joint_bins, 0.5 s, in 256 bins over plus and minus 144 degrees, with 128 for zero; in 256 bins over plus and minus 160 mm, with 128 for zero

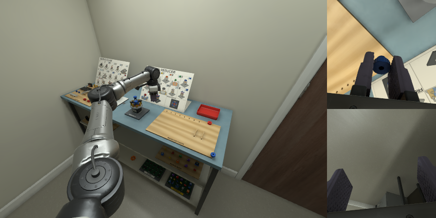R joints -8 112 26 114 -63 95 -148, 377 -427 292, 0 0 -100, 0 -100 0, 94. L joints 82 108 -77 68 90 -96 143, 179 831 153, 0 -1 -100, -6 100 -1, 24. Torso joints 294. Base. Head 84 35. Camera 169 88 581, 9 82 -57, 99 -10 0

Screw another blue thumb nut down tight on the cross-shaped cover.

128 128 128 128 128 128 128 255 129 129 128 115 126 128 144 48 128 128 128 128 128 128
